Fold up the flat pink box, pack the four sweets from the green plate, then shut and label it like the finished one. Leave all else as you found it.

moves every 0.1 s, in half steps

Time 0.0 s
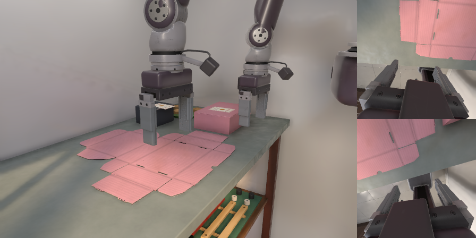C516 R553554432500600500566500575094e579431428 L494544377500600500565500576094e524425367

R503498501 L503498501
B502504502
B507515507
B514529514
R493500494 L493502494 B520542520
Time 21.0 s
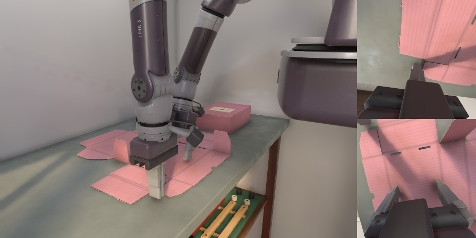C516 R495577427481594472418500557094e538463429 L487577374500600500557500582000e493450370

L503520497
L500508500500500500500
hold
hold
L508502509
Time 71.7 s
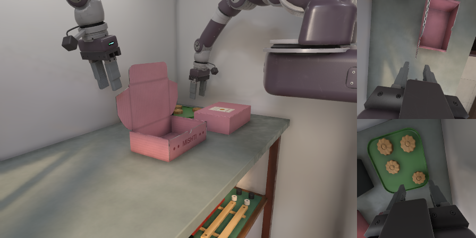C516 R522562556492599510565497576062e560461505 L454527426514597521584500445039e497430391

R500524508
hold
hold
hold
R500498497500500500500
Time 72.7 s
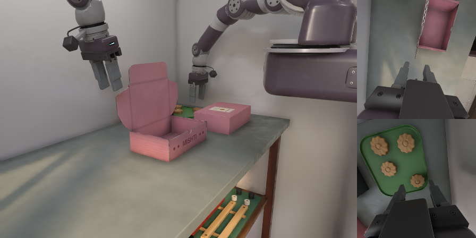C516 R522565557494599508563498578062e559467506 L454527425514597521584500445039e497429391

hold
R501502499
R504522502500502500500
R507544504
R506552503500502500500
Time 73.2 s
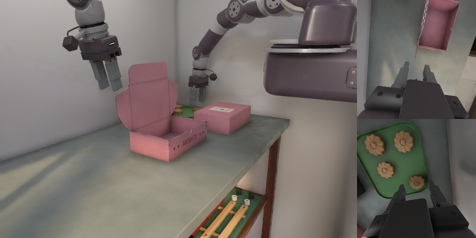C516 R522570558494600508564498577062e559472507 L454527425514597521584500445039e497429391

R503544500
R501526499
hold
hold
R502496496501500501497
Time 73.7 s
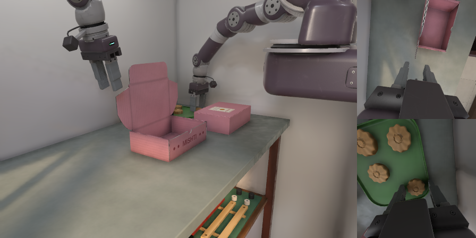C516 R523576558494600508564498577062e559478507 L454527425514597521584500445039e497429391

R502496496501500501496
hold
R501498499500500500497
hold
R501498499500500500497
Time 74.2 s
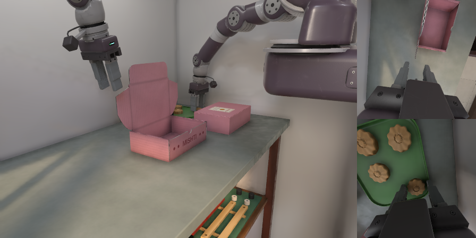C516 R523576558494599508564498577055e559478507 L454527425514597521584500445039e497429391

hold
R502498496500500500497
hold
R501498499500500500497
hold
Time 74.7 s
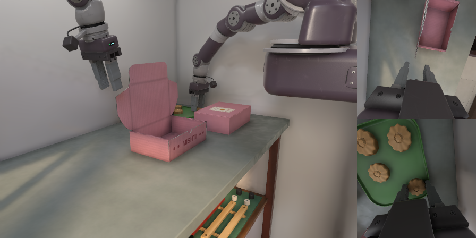C516 R523576558494599508564498577047e559478507 L454527425514597521584500445039e497429391

hold
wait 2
R503496497500500500497
R502492496500500500496
R500470497500498500508
R500442494499498499500
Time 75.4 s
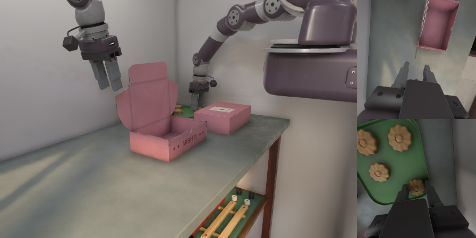C516 R523574558494599508564498577045e559475507 L454527425514597521584500445039e497429391

R500412486497496497500
R501402472496496496500
R500414450496496496500
R499436429494496497500
R497464404494494497500
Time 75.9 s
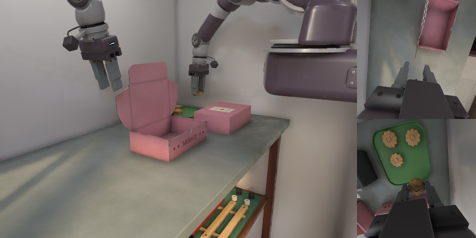C516 R522554549496600506561498579045e559453502 L454527425514597521584500445039e497429391

R496482385494494497500
R495494375493496496500
R494498374493496496500
R495500375495496494500
R494500377494494497500
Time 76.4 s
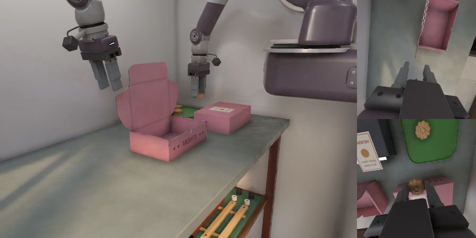C516 R521552518499600502558499582045e554439488 L454527425514597521584500445039e497430391

R491498377496496498500
R488498377
R484500378
R476500379
R466502383
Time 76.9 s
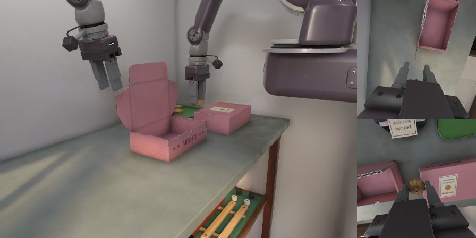C516 R516552487500600501556499583045e548433471 L454527425514597521584500445039e497430391

R458502386
R452502388
R448502390
R447502388
R448504390
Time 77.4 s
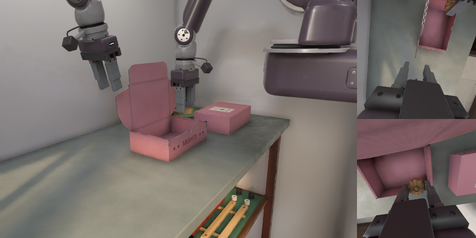C516 R504553458500600501556499583045e541436452 L454527425514597521584500445039e497430391

R450512398
R457526411
R469550435
R484570463
R493582484
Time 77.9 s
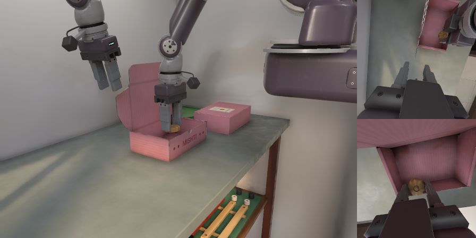C516 R494562438501600501556499583045e534447439 L454527425514597521584500445039e497430391

R499580496
R503562500
R503540500
R501518499
hold
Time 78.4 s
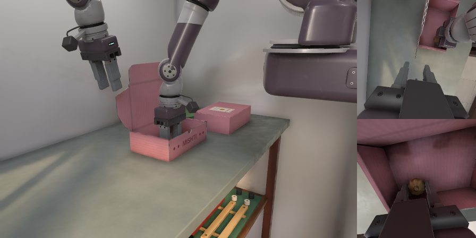C516 R494576437500600500556500583046e531459439 L454527425514597521584500445039e497430391

hold
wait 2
R504498502
R506498503
hold
R504496502
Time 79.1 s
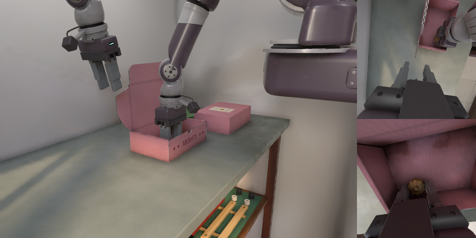C516 R494577438500600500556500583045e531459439 L454527425514597521584500445039e497430391

hold
R503498500
R503498500500500500518
hold
R503498500
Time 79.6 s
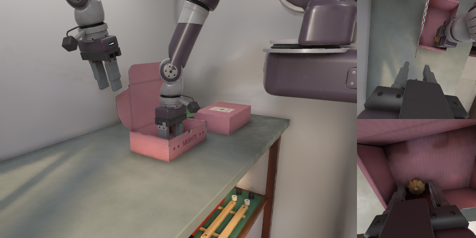C516 R494576438500600500556500583063e531459439 L454527425514597521584500445039e497430391

hold
R503496500
R503472500
R503442500
R505416506
R512402516
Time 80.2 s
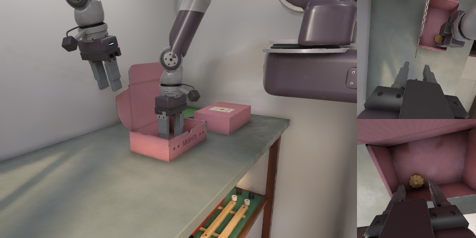C516 R495566438500600500556500583063e534450439 L454527425514597521584500445039e497430391

R523416539
R534442565 L504498502500500500500
R546470592
R556486612 L501498501
R563496619
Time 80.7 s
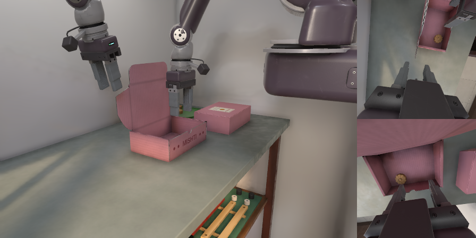C516 R503553456499600500556501583063e541436451 L454527425514597521584500445039e497430391

R563498619 L503498500
R559498620
R553498623
R546498627
R535498630
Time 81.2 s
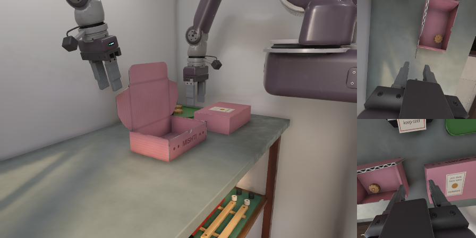C516 R517552488499600499556501583063e549434472 L454527425514597521584500445039e497430391

R513500633503500500500
R493500633506500503500
R472500631510502507500
R457498629512504510500
R447500627512504510500
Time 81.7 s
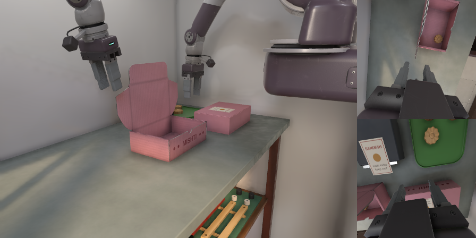C516 R513552522495600504557500582063e552444489 L454527425514597521584500445039e497430391

R446506623512504510500
R450526608514504512500
R461546587512504513500
R474554557510504510500
R486548532508502509500
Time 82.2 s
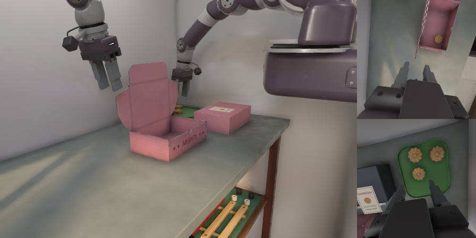C516 R501560547487598512560498580063e550466498 L454527426514597521584500445039e497430391

R494528514
hold
hold
hold
hold
hold
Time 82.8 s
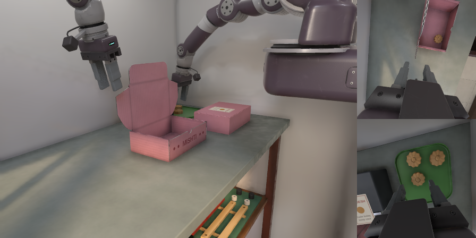C516 R500564549485598514560498580063e550470499 L454527425514597521584500445039e497430391

hold
R502498496
hold
R501498499
hold
R503500500
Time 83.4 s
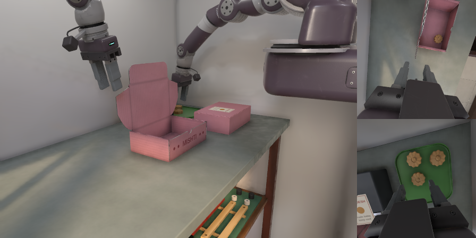C516 R500564548485598514560498580063e550470499 L454527425514597521584500445039e497430391

R498520507504502504500
R495542518508502506500
R495552515507502504500
R498550507
R500530500
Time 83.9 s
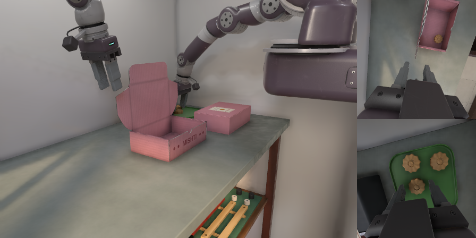C516 R499574551483597518561496579063e550481499 L454527425514597521584500445039e497430391

R501510499
hold
R503498497501500501497
hold
hold
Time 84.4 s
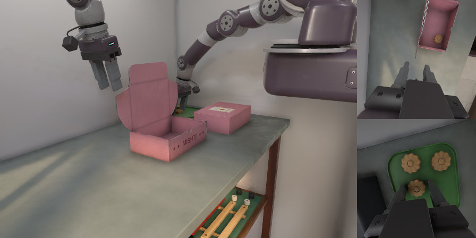C516 R499576551482597519561496579060e550482499 L454527425514597521584500445039e497430391

R501496499500500500497
hold
R503496497500500500497
R503498497
R503498497500500500497
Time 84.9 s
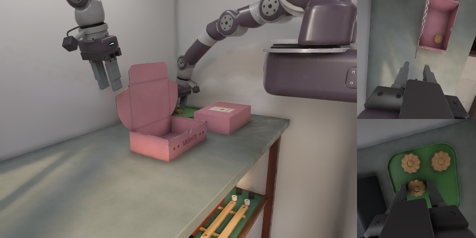C516 R499576551482597519561496579054e550482499 L454527425514597521584500445039e497430391

hold
R501498499500500500497
hold
R503496497500500500497
R503496497
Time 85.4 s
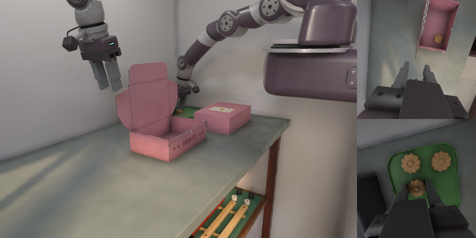C516 R499576551482597519561496579048e550482499 L454527425514597521584500445039e497430391

hold
hold
hold
R503468497496498496500
R503434497492496491500
R504404493488496490497
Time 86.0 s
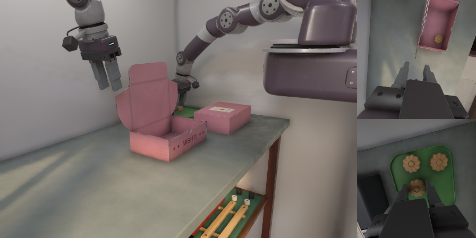C516 R499570552485598516560497580046e550479499 L454527425514597521584500445039e497430391

R509394483486496488496
R518410461486496485508
R530440436485496484500
R545470408485496484500
R554486388488496487500
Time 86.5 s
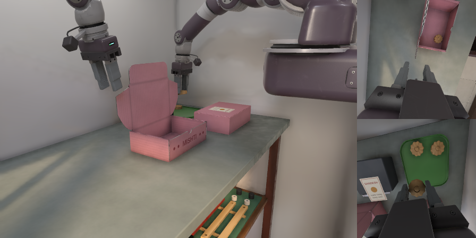C516 R504552540496600504557499582046e550458496 L454527425514597521584500445039e497430391

R559496379492498491500
R559498379
R553498378
R543498374
R523498373
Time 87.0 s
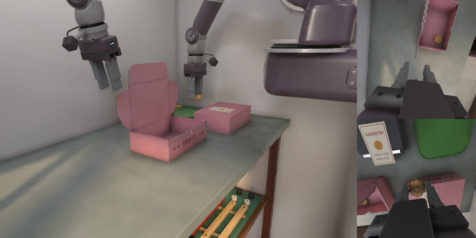C516 R517551509499600501556499583046e552438483 L454527425514597521584500445039e497430391

R504498370
R485498371
R475498372
R464498374
R460500379
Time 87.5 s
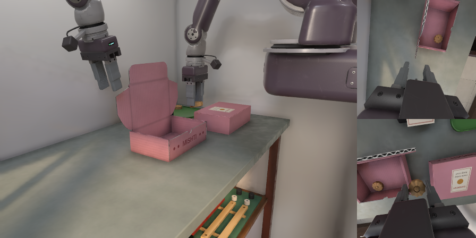C516 R513551476500600501556499583046e547433463 L454527425514597521584500445039e497430391

R461510391
R466526409
R476556437
R488582464
R496592484
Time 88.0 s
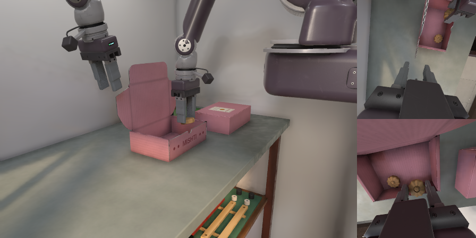C516 R506562456501600501556499583046e539443451 L454527425514597521584500445039e497430391

R499582496
R503560500
R504538502
R503518500
hold
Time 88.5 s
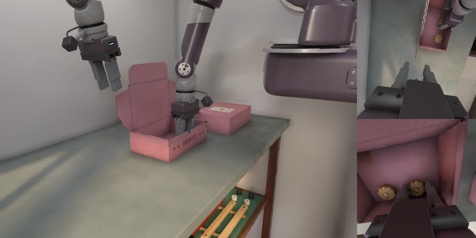C516 R505577455500600500556500583046e534455451 L454527425514597521584500445039e497430391

hold
hold
hold
R503498500500500500517
hold
hold
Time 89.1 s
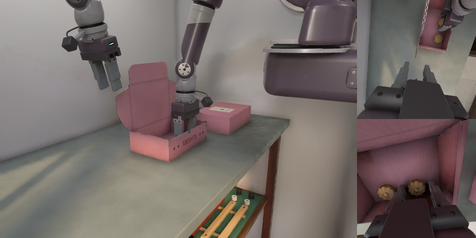C516 R506576455500600500556500583063e534455451 L454527425514597521584500445039e497430391

hold
R503494500
R503470500
R503442500
R505414506
R509404516
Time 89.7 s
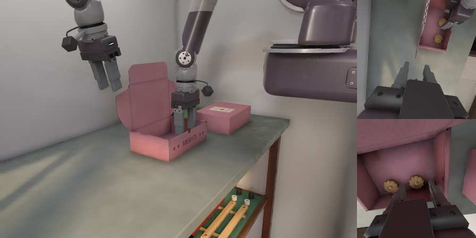C516 R506566455500600500556500583063e538446451 L454527425514597521584500445039e497430391

R519416540
R528442564
R538468593e524470563 Le499504501
R545486612
R546496622
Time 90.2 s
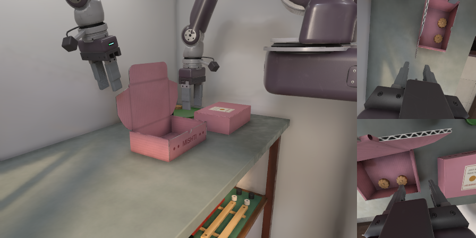C516 R513552474500600500556500583063e546433463 L454527425514597521584500445039e497430391

R540498624500500500500
R529498627
R518500626
R494500627
R468500624
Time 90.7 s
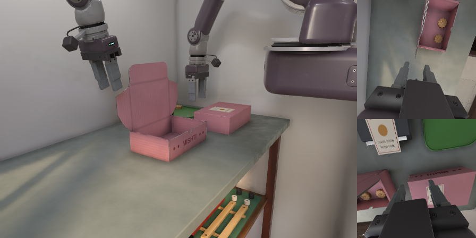C516 R517552507500600499556501583063e551438483 L454527425514597521584500445039e497430391

R449500620
R437500614504500502500
R430498615514504515500
R427500618523508528500
R427502621533512538500
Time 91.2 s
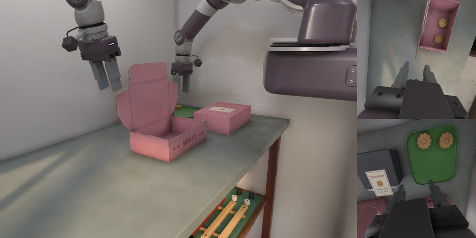C516 R501552537491599506559500581063e549456494 L454527425514597521584500445039e497430391

R429508617538516544500
R438528600540516545500
R448548576537514542500
R468552547527512532500
R484542524519508523500
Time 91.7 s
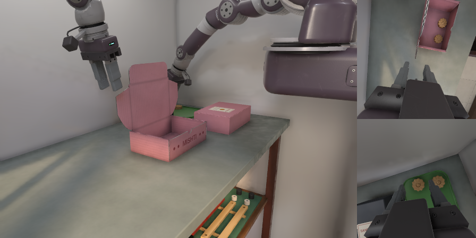C516 R486561560462585536569499573063e550473498 L454527425514597521584500445039e497430391

R494524508
hold
hold
R501498499501500501500
hold
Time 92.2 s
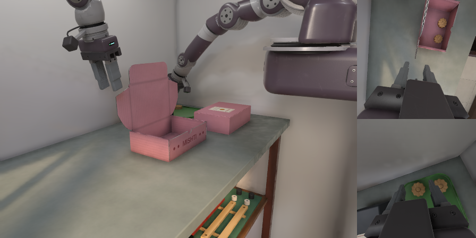C516 R485564561458581541570500572063e550476498 L454527425514597521584500445039e497430391

hold
R503522500
R503546500
R503554500
R501542499
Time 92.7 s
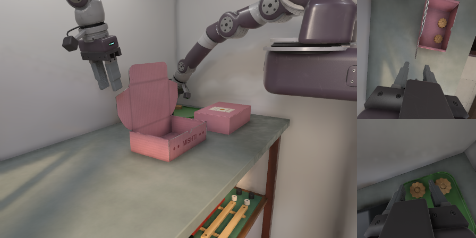C516 R485572562458581541570500572063e550485498 L454527425514597521584500445039e497430391

R503524497
hold
hold
R503496497500500500497
R501498499500500500496
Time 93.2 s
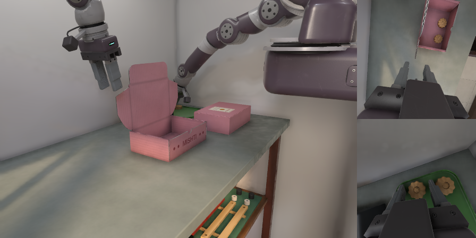C516 R485575562458581541570500572062e551489498 L454527425514597521584500445039e497430391

hold
R503498497500500500497
hold
R501496499500500500497
hold
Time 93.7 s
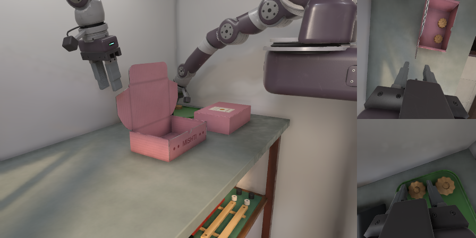C516 R485575562458581541570500572053e550489497 L454527425514597521584500445039e497430391

R503496497501500501497
hold
R503496497500500500497
hold
R503498500500500500497
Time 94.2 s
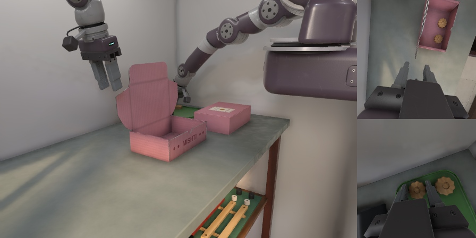C516 R485575562458581541570500572048e550489497 L454527425514597521584500445039e497430391

hold
hold
R503498497
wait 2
R503470497493498493500
R503440494486496485500
